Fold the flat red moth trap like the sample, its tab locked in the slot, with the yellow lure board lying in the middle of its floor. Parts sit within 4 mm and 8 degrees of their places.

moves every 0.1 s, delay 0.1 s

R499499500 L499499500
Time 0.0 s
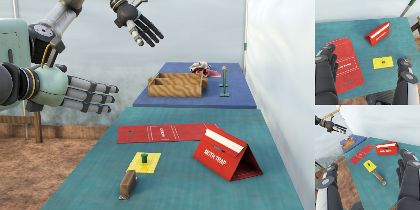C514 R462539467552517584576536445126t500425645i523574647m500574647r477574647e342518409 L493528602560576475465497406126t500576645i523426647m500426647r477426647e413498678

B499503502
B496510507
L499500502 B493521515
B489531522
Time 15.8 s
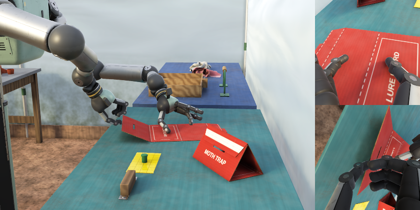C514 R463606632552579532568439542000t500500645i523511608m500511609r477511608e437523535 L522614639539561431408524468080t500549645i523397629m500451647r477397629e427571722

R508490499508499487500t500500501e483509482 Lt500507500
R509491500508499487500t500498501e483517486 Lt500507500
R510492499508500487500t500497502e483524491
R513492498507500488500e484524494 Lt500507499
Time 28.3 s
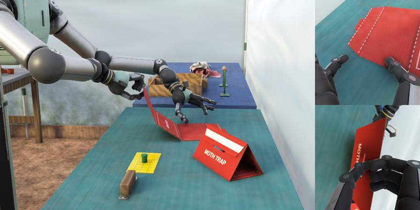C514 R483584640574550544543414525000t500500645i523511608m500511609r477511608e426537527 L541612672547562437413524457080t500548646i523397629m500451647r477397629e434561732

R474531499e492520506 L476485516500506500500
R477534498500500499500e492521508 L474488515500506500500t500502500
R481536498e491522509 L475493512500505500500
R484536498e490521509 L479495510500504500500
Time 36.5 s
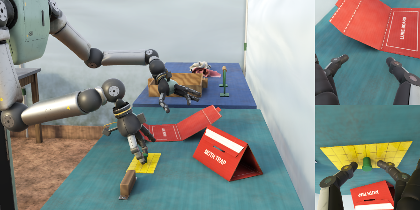C514 R489616561539592494515500599040t500470645i523603629m500528646r477603629e383588579 L524605682538561431408524470082t500551645i523397629m500451647r477397629e423560746

Rt500511500m500488500
Rt500511500m500488500
Rt500503500m500499500
Rt500503499i500496503m500495498r500496503
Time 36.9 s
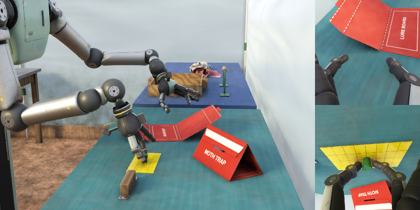C514 R489616561539592494515500599018t500480645i523603629m500516647r477603629e383588579 L524605682538561431408524470082t500551645i523397629m500451647r477397629e423560746

Ri500494505r500494505
R500494501t500503499i500494505m500494498r500494505
R500485504i500494504m500496499r500494504
R502479513500499500500i500494505r500494505
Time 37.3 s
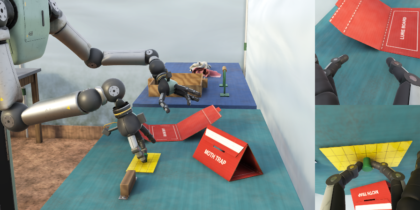C514 R489616561539592494515500599015t500482644i523598633m500515646r477598633e383588580 L524605682538561431408524470082t500551645i523397629m500451647r477397629e423560746

R505479526500497500500i500495504r500495504
R508482539500495500500
R510486550500494500500
R511491556500495500500
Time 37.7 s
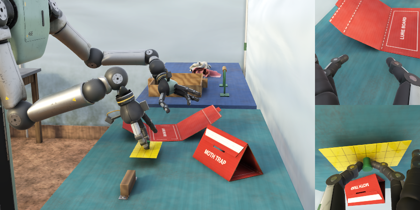C514 R491608572539592496511500599015t500482644i523592637m500515646r477592637e387587583 L524605682538561431408524470082t500551645i523397629m500451647r477397629e423560746

R511495558500495500500
R512497559500495500500
R511498559501496500500
R511500559501496500500
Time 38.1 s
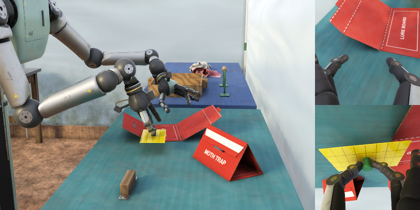C514 R497605597539592498503501600015t500482644i523592638m500515646r477592638e394585581 L524605682538561431408524470082t500551645i523397629m500451647r477397629e423560746

R511501557500496500500
R510502552500496500500
R509503546501496500500
R507504539501497499500
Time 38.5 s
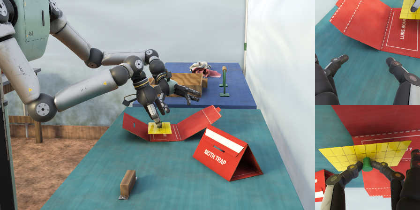C514 R502606622538592500498501600015t500482644i523592638m500515646r477592638e404580584 L524605683538561431408524470082t500551645i523397629m500451647r477397629e423560746

R505504533501497499500
R504505524
R503506518
R501506510
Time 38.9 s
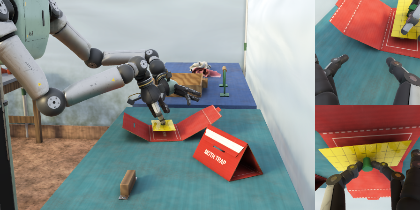C514 R505608637539592502494501600015t500482644i523592638m500515646r477592638e411576588 L524605683538561431408524470082t500551645i523397629m500451647r477397629e423560746

R500502503
hold
hold
R499500499
